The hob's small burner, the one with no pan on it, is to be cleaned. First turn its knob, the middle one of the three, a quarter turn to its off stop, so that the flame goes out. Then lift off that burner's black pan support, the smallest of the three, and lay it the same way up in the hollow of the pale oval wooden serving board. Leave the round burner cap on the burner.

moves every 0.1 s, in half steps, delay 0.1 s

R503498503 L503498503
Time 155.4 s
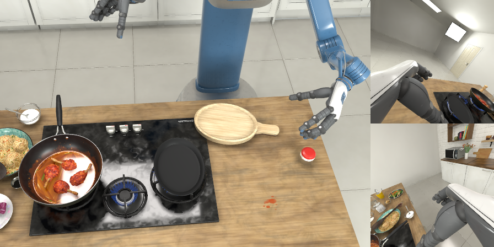C552 R427775588456574449428505570136t521485675i530648677m506649678r482650673l460647646e435656667 L612797500411545490493508599136t521515675i530352677m506351678r482350673l460353646e678834630

R503502503 L503502503
R502514504e501518490 L503514503e498516496
R502530504e501536493 L500532503e498534496
R503544503e500548489 L500546503e497546497
R501552501e498550479 L501552501e496546502
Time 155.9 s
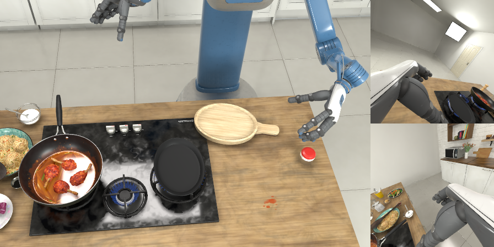C552 R427782589456574449428505570136t521484675i530648677m506649678r482650673l460647646e435663666 L612804500411545490493508599136t521515675i530352677m506351678r482350673l460353646e678840630

R501548501e498546482 L503548503e497544500
R502540504e500544489 L503542503e497542497
R502534504e500542494 L502536504e498538496
R502534504e501542493 L502536504e498538496
R503534503e501542493 L503534503e500538494
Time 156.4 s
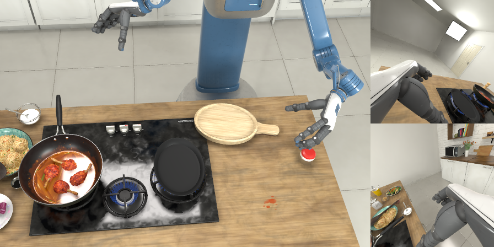C552 R427794589456574449428505570136t521484675i530648677m506649678r482650673l460647646e434674665 L612816500411545490493508599136t521515675i530352677m506351678r482350673l460353646e678852631

R503528503e506538500 L501528501e500536492
Re506524500 L501514501e500522492
hold
R502496504
hold
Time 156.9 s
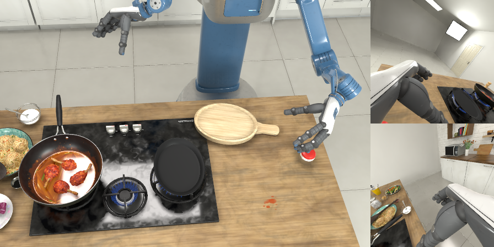C552 R427797589456574449428505570136t521484675i530648677m506649678r482650673l460647646e435679667 L612820500411545490493508599136t521515675i530352677m506351678r482350673l460353646e678856630

hold
hold
Rr500499500
Ri502500500m501500500r500474501l501492504
Ri503500500m502500500r501432485l504456508
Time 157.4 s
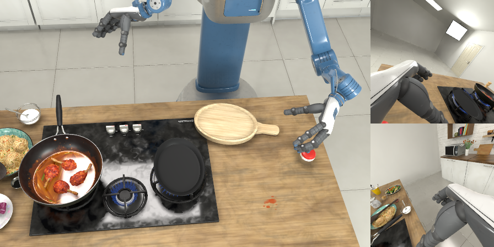C552 R427798589456574449428505570136t521485675i530648677m506649678r482642674l460645647e435679667 L612820500411545490493508599136t521515675i530352677m506351678r482350673l460353646e678856630

Ri503500500m503500500r503414443l509417484
Rr503444429l509422443
Rr502481445l506461434
Rl500495459
Rl500503487
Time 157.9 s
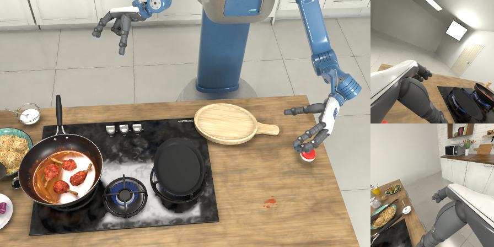C552 R427798589456574449428505570136t521484675i533648677m509649678r485557597l470554588e435679667 L612820500411545490493508599136t521515675i530352677m506351678r482350673l460353646e678856630

R501498501t500501500i500496501m500499500r500500497l501501497
R500500494501494501500t500505501i500492501m500495500e491510486
R498502485504486504500t500507501i500490501m500492500e477522487
R493504472507476507500t500509501i500490500m500490500e454542491
R490508461509468511500t500510501i500491500m500490500e436562493
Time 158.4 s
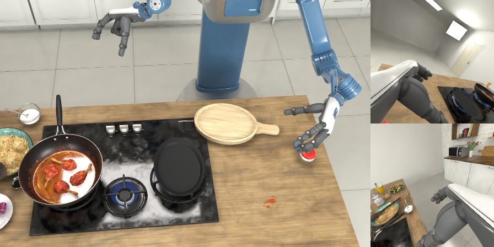C552 R426799583461576448420500560121t522494677i533634678m509639678r486557595l470555585e430683667 L612820500411545490493508599136t521515675i530352677m506351678r482350673l460353646e678856630

R488510454510462512500t500510500i500491500m500490500e429574497
R488512448510460512500t500511500i500490500m500489500e447560495
R491512445509458514500t500511500i500489500m500489500e475528488
R495512444511456515500t500510500i501490500m500489500
R499514445512456514500t500510500i500490500m500490500
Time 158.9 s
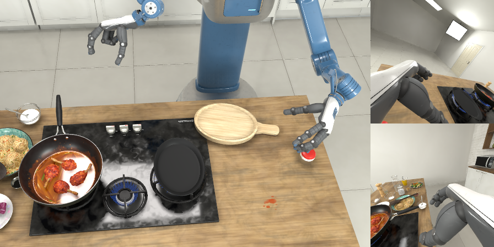C552 R424803570472578444405486529090t522509677i533619678m509623678r486557595l470555585e420694666 L612820500411545490493508599136t521515675i530352677m506351678r482350673l460353646e678856630

R501514446512456514500t500510500i500490500m500490500
R501516446510456512500t500510500i500490500m500490500
R502520448510456512500t500510500i500489500m500489500
R508522450510456512500t500510500i500489500m500489500
R511524450512456514500t500510500i500494500m500489500e501506479
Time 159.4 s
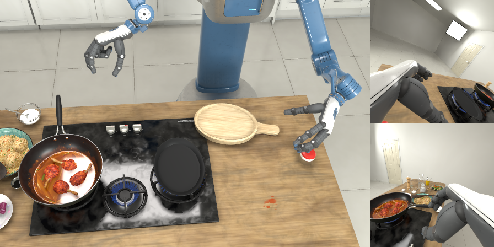C552 R424809555485582445404474487057t522525677i533602678m509606678r486557595l470555585e419695664 L612820500411545490493508599136t521515675i530352677m506351678r482350673l460353646e678856630

R515526451512456514500t500509500i500496500m500495500e500506476
R518528454512456511500t500503500m500496500e496510475
R521530457512456511500t500503500e492516476
R521534459512456511500t500504499i500497499m500497499r500500498l500500499
R523540466512456511500t500502500i500500499m500499500r500500499l500500499e470544489
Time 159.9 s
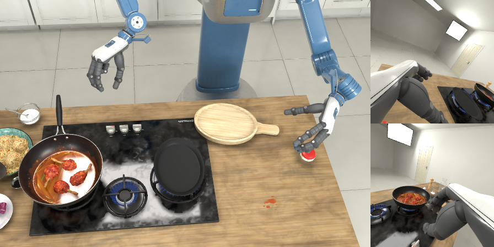C552 R430820541497589454424468444041t522535676i533597678m509598677r486557594l470555584e419697658 L612820500411545490493508599136t521515675i530352677m506351678r482350673l460353646e678857630

R523540469510456512500l501500500e449566502
R524544476510456512500i500501500l500500501e441582508
R526546481512456511500e445582509
R525548485512456511500e452580508
R525550490512456511500e458578505
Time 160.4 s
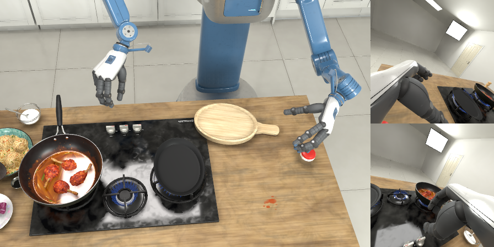C552 R436832536502593465452470417042t522534677i533598678m509598678r486557594l469555585e407713660 L612820500411545490493508599136t521515675i530352677m506351678r482350673l460353646e678857630

R524552498512456511500l501500500e463570504
R520552502510456512500e473558497
R514556505512456511500e480548492
R512556505512456511500e485544484
R510554504510460509500e489540476
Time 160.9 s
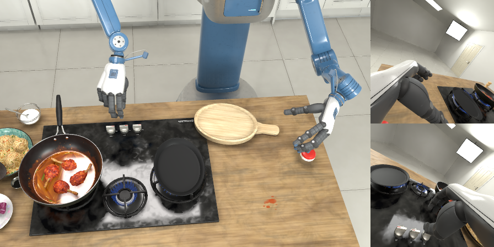C552 R440847536503597478493478403042t522534677i533598678m509598678r486557594l470556585e402726659 L612820500411545490493508599136t521515675i530352677m506351678r482350673l460353646e678857630

R507552504509466508500e495534471
R503546503506480505500e491540478 L503498503
R501534501501492501500e486548492
R502516504e489536498
Re493520502
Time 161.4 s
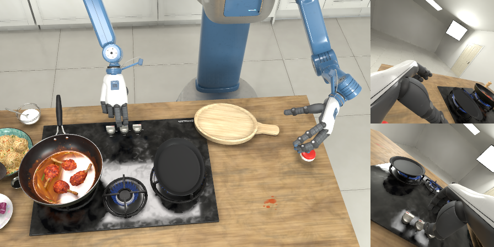C552 R441859536502599483510483402042t522534677i533598678m509598678r486557594l470556585e399734655 L612820500411545490493508599136t521515675i530352677m506351678r482350673l460353646e679857630

hold
R503498503500500500500
hold
hold
hold
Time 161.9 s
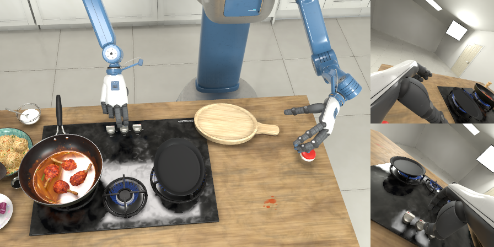C552 R441859536502599483510483402042t522534677i533598678m509598678r486557594l470556585e399735656 L612820500411545490493508599136t521515675i530352677m506351678r482350673l460353646e679857630

hold
R500494506
R502492507
hold
hold
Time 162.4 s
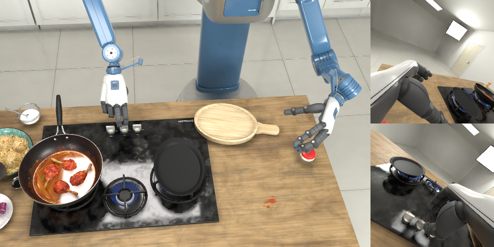C552 R441858537502598483510483402042t522534677i533598678m509598678r486557594l470556585e399734656 L612820500411545490493508599136t521515675i530352677m506351678r482350673l460353646e679857630

hold
R502510504t500505500i500498501m500496500e494524495
R500524503t500506500i500497501m500495500e485548502
R499538504t500506500i500496500m500495500e480568506
R499540504t500505500i500494500m500495500e482574508
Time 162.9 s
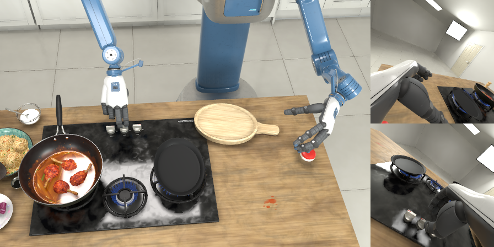C552 R441863537502599483510483402032t522540677i533595678m509593678r486557594l470556585e397742657 L612820500411545490493508599136t521515675i530352677m506351678r482350673l460353646e679856630

R502536504t500505500i500494500m500495500e485568508
R502526504t499505500i500494500m500495500e489556506
R502520504t499505500i500494500m500495500e490548507
R502516504t500505500i500494500m500495500e493542505
R500508503t500505500i500494500m500495500e496530502
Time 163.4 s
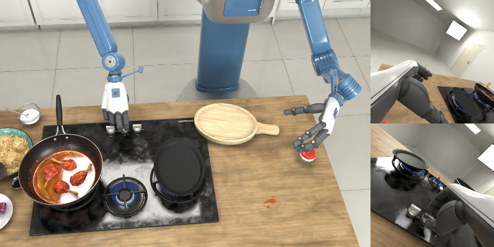C552 R441871537502599483510483402016t521548677i534585678m509585678r486557594l470556585e394755660 L612820500411545490493508599136t521515675i530352677m506351678r482350673l460353646e679856630

Rt500505500i500494500m500495500
R502498504t500501500i500494500m500495500
Ri500493500m500495500
R502500504500502500500t500507498i499496499m500498499
R502500507500516500500t501511497i499496498m500497498r500501497l500500498
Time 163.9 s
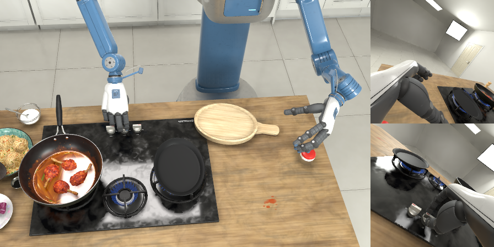C552 R441871536502599483510483402009t521549677i534579679m509579679r486557594l470556585e394756660 L612820500411545490493508599136t521515675i530352677m506351678r482350673l460353646e679856630

R502500507499534501500t501512497r500500496l501500496
R503498506499548501500i499495498m500496498r500500496
R503500506499554501500t502511497i499495498m500494497r500501496l501501497
R502500504499558501500t502512497i499495498r500501497l500501497
R500500503499558501500t502509497i499496498m499494497r500501497
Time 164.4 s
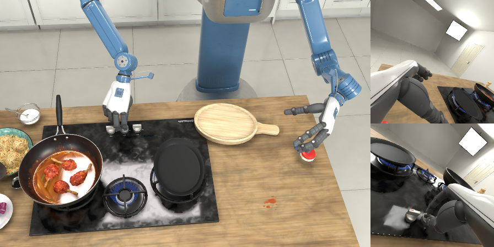C552 R441871537495599483469483406007t521552677i534579678m510582679r486558588l470557579e393775662 L612820500411545490493508599136t521515675i530352677m506351678r482350673l460353646e678856630

R500502503500558503500t501508498r500501498
R500502503500560503500t501507498i499497499m499495498r500501499
R501502501500560503500
R501502501502560504500r500500501l501500501
R501504501503562503500e566612428
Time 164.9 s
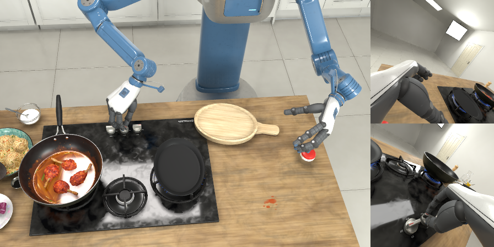C552 R441871537489599488426483435007t522552677i533578678m509582679r486558586l470557579e403813656 L612820500411545490493508599136t521515675i530352677m506351678r482350673l460353646e678856630

R501504501503562503500e560574417
R501504501502562504500e557550411
R501504501502552504500e546530423
R501504501502534504500e526502442
R501504501503520503500e508474453
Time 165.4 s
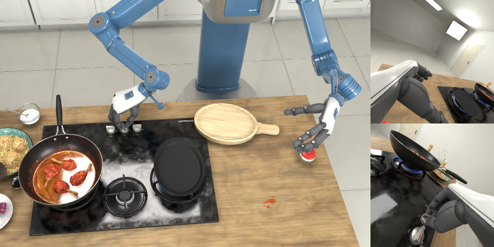C552 R442871536484599495404484476007t522552677i533578678m509582679r486558587l470557579e413823639 L612820500411545490493508599136t521515675i530352677m506351678r482350673l460353646e678857630

R503504500503516503500e497450453
R499504501501516501500e491436454
R499504501501514501500e493436458 L501498501
R497504503501514501500e497442459
R497504503501516501500e503446459
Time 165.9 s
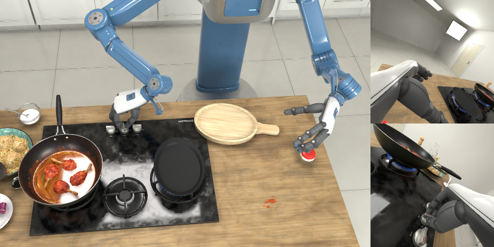C552 R442871536483598497402483490007t521552677i533578678m509582679r486558587l470557579e411807629 L612820500411545490493508599136t521515675i530352677m506351678r482350673l460353646e678856630

R497504503503520500500e505450459
R497504503503516500500e507462466
hold
hold
Rt500507498r500500501
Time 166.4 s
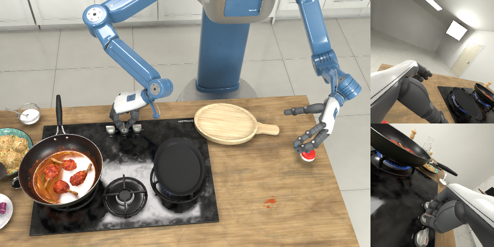C552 R442871536483599500401483499007t522552677i533578678m509582679r486558587l470557579e411799624 L612820500411545490493508599136t521515675i530352677m506351678r482350673l460353646e678857630

Rt500506498i500499499m500497498l500500501
Rt500500499i500503500m500501499r500500503l500500502
Rt500495500i500508500m500505499l500498504
Rt499494500i500508500m500505499r500500503
Rt499494500i500506500m500504500r499500503l500500503
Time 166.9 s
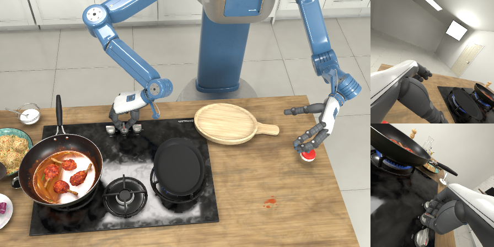C552 R441871537483599500401483499016t522548676i533585678m509586678r486558591l470555583e411799624 L612820500411545490493508599136t521515675i530352677m506351678r482350673l460353646e678857630

R500500503
Rt500497500r500499502
Rt500497501l501500500
hold
hold
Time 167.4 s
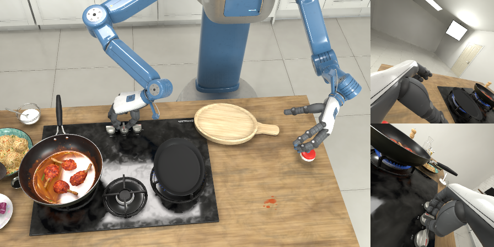C552 R441872537483599500401483499021t521545676i533588678m509587678r486557594l470556585e411799624 L612820500411545490493508599136t521515675i530352677m506351678r482350673l460353646e679856630

R500490503e502492491
R500476503e501476487
R501462501t500499500e498464487
R503452503t500501500e498458487
R506446497t500502500e501452482
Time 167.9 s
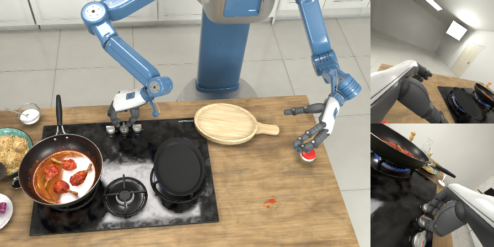C552 R441864537482598500402482499022t521544677i533588678m509587678r486557594l470556585e410791622 L612820500411545490493508599136t521515675i530352677m506351678r482350673l460353646e679856630

R507440487499500501500e507444471
R507440474e514446464
R511446461e521458459
R514458456501500501500e526474456
R511470461
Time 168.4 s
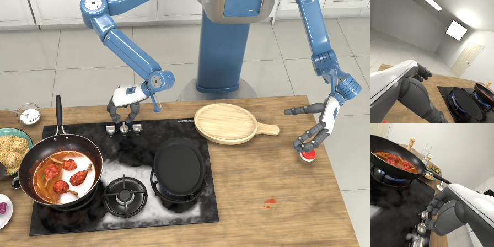C552 R443852528481598500402481500021t521545677i533588678m509587678r486557594l470556585e412779615 L612820500411545490493508599136t521515675i530352677m506351678r482350673l460353646e679856630

R509482476499498501500
R505490488
hold
hold
hold
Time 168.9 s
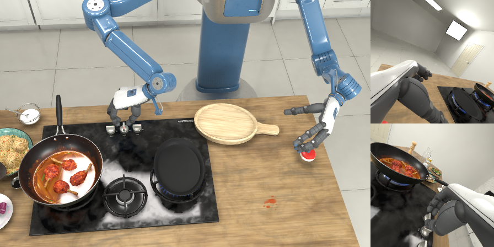C552 R444850525481598499402481499021t521545677i533588678m509587678r486557594l470556585e414778613 L612820500411545490493508599136t521515675i530352677m506351678r482350673l460353646e679857630

hold
hold
R503498503
R503498503
hold
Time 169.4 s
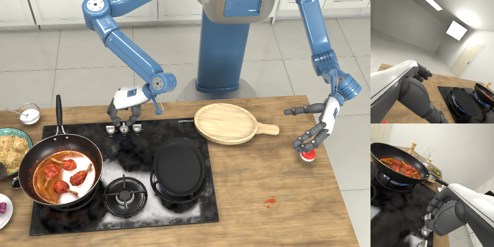C552 R444850525481598499402481499021t521545677i533588678m509587678r486557594l470556585e414779612 L612820500411545490493508599136t521515675i530352677m506351678r482350673l460353646e679857630

hold
Ri500501501
Rt500491502i501512504m500506502r500499503
Rt499471503i500530504m500521504r499497522l502496511
Rt500455501i498546500m498540503r496524563l500504543
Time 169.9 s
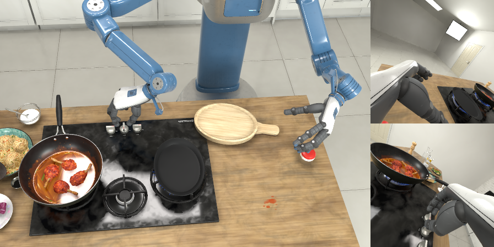C552 R444850525481598499402481499044t521534679i534603682m509596680r486554601l471554588e414779612 L612820500411545490493508599136t521515675i530352677m506351678r482350673l460353646e679857630

Rt500453497i496544496m497543501r493571573l494543566
Rt501467495i496528495m497537496r497586548l490586548
Ri498512496r500564513l491581514
Rm499511497r502527499l496544492
Rm500504499r501511498l499516493
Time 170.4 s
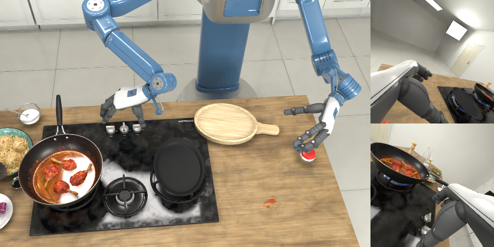C552 R444850525481598499402481499136t522484675i530644678m506648678r482645674l461641649e414779613 L612820500411545490493508599136t521515675i530352677m506351678r482350673l460353646e679857630

R504496498t500503501i500501500m500497500r500500499l500498501
R508490491t500506501i500499499m500493500r500494499l500493503
R511486483499500501500t500509501i500495499m500490500r500490500l500492504e517490475
R510486480t500510500i500491499m500490500r500490500l499495502e521484471
R510490480t500510500i500491500m500490500r500490500l499495502e520490475
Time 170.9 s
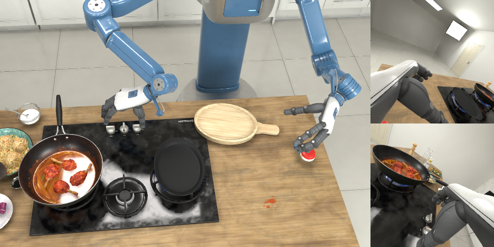C552 R445849521480598499402480499122t522494676i530637678m506638678r482638673l461634652e416777609 L612820500411545490493508599136t521515675i530352677m506351678r482350673l460353646e679857630

R509490481500500503500t500510500i500491500m500490500r500490500l500493503e519492477
R508494483499500504500t499510500i500490500m500489500r500490500l500494501e520490475
R506492481t499510500i500490500m500489500r500489500l500492500e519488477
R508490480t500511500i500490500m500489500r500489500l500491500e520482475
R509492481499498501500t500511500i500489500m500490500r500489500l500491500e522486476
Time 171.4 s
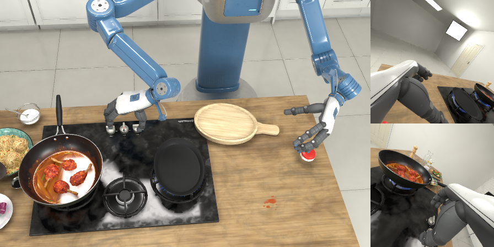C552 R447847515479598498402479499085t521512676i529619678m506619678r482618673l461617655e420773604 L612820500411545490493508599136t521515675i530352677m506351678r482350673l460353646e679857630

R508490480497498503500t500511500i500489500m500490500r500490500l500490500e520486478 Le496496496
R508492483t500511500i500489500m500489500r500490500l500490500e520488478
R508496483t500510500i500490500m500489500r500490500l500491500e522492476
R508490480499500501500t500510500i500495500m500490500r500495500l500496500e523484475
R509492481t500508500i500495500m500495500r500495500l500498500e524484476 Le497500494
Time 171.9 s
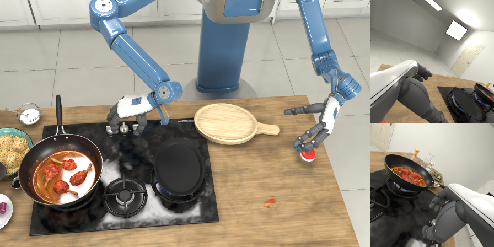C552 R448846510477597497403477499055t521527677i529604678m506603678r482605673l461604655e424769600 L612820500411545490493508599136t521515675i530352677m506351678r482350673l460353646e678856630

R509490481497498503500t500503500i500496500m500497500r500496500e523484478
R509490481499498504500t500498500i501500500m500499500e526488475
R508492480t501505499i500497499m500497499e527488476
R508494480499500501500t500502500i500499500m500499500e527488476 Le498500493
R506494481t500504500i500498500
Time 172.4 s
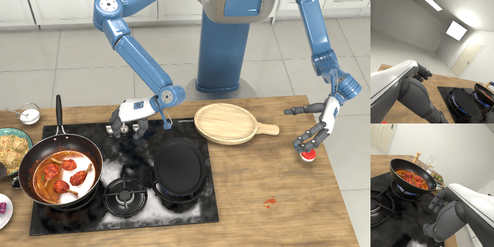C552 R450845504475597497403475498045t522533676i530600678m506599677r482601673l461604655e429765595 L612820500411545490493507599136t521515675i530352677m506351678r482350673l460353646e678857630

R508488480497498503500t500498501i500501501
R508494483t500499500m500501500
R508494483i500499500
R509494481499500501500i500499500
R508494480
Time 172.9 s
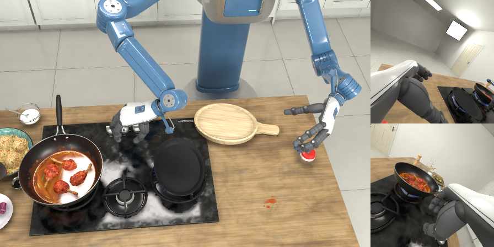C552 R451844498474596496404474498046t521532676i530600678m506600678r482601673l461604655e433764592 L612820500411545490493508599136t521515675i530352677m506351678r482350673l460353646e678857630

R508494480497498503500
R506496481
R506496481
R506494481497500503500
R508494480
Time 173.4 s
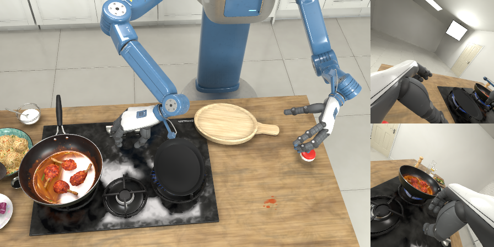C552 R452843492472596495404472497046t521532676i530600678m506600678r482601673l461604655e438765588 L612820500411545490493508599136t521515675i530352677m506351678r482350673l460353646e678857630

R508498480
R505498480500498503500
R505498480499498504500
R506498481
R506500481
